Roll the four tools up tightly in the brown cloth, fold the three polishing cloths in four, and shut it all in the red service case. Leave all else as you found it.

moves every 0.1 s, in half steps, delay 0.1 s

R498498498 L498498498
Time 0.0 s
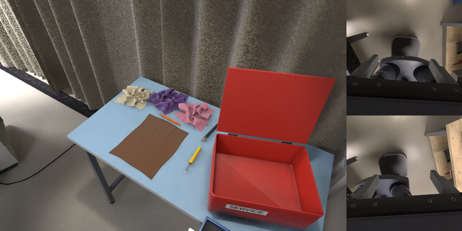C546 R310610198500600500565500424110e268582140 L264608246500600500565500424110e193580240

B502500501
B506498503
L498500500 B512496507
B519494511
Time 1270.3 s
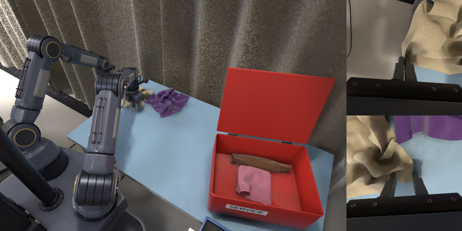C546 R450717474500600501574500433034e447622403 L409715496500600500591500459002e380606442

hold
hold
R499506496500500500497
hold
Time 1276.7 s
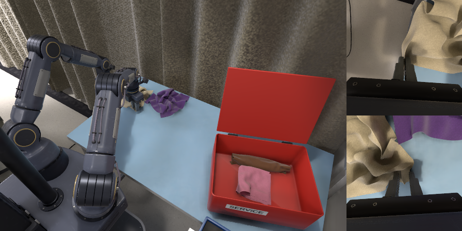C546 R450717474500600501574500433017e447622404 L409715496500600500591500459002e380606442

R501506496
R501506496
hold
R501504496500500500500
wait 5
R501506496
hold
hold
R501504496
hold
hold
R501506496
hold
R501504496
hold
hold
R501506496
hold
R501504496
hold
hold
R501506496
hold
R501504496
hold
hold
R501506496
hold
R501504496
hold
hold
R501506496
hold
R501504496
hold
hold
R501506496
hold
R501504496
hold
hold
R501506496
hold
R501504496
R501504496500500500496
hold
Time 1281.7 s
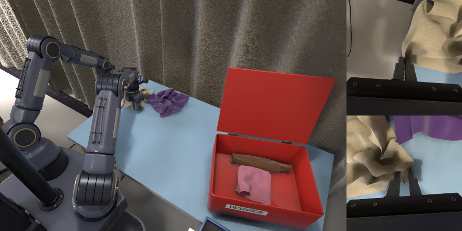C546 R450717474500600501574501433017e447622404 L409715496500600500591500459002e380606442

R501506496
hold
R499504496500500500497
hold
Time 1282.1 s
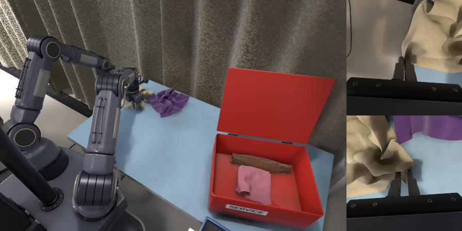C546 R450717474500600501574501433011e447622403 L409715496500600500591500459002e380606442

hold
hold
R501506496500500500497
hold
R501504496
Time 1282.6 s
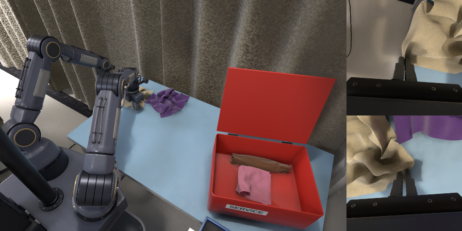C546 R450717474500600501574501433007e447622403 L409715496500600500591500459002e380606442

hold
R501506496498500500497
hold
hold
R501504496
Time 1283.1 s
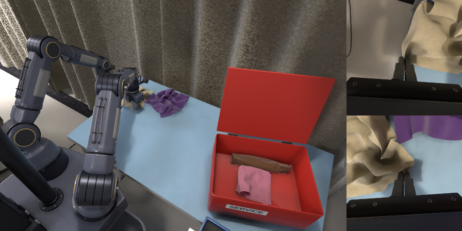C546 R450717474500600500574501433003e448622404 L409715496500600500591500459002e380606442

R501504496500500500497
hold
R501506496
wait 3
R499502496500498500500 L500496498
R499500494500496500500 L500494498500502500500
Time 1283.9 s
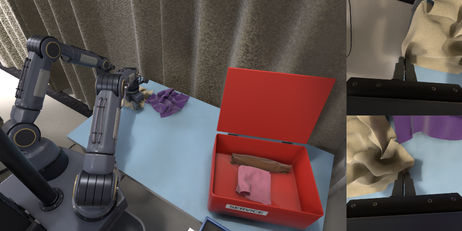C546 R450717474499600501574501433002e448622403 L409715496500600500591500459002e380606442

R497494492500492498500 L499490496500506500500
R494486491500488498500 L497488494500508500500
R492476489500484500500 L496482490500508500500
R491470485498482500500 L496478489500508500500
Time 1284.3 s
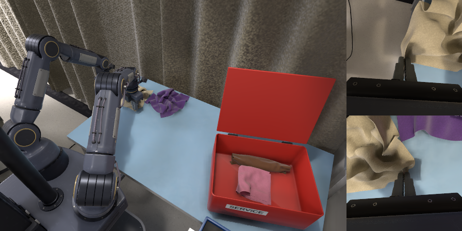C546 R449715473500600500579500439002e447620402 L408712495500600500589500455002e378605441

R491464483498482500500 L498470486500510500500
R489460482498486500500 L495466485500510500500
R490454479498490502500 L495458483498508500500
R490450477496494503500 L493452481496506503500
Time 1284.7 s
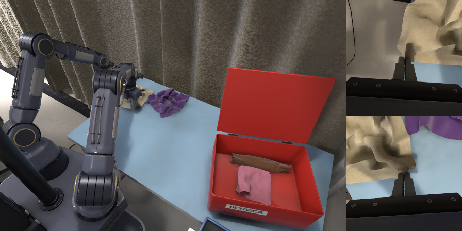C546 R446707469500600499585500448002e447614399 L407706493500600499586500450002e375601438

R492444475496498503500 L492446479
R491444473496502503500 L492446477496502503500
R491442473496502503500 L494442475496502503500
R491442473496502503500 L494442475494502503500
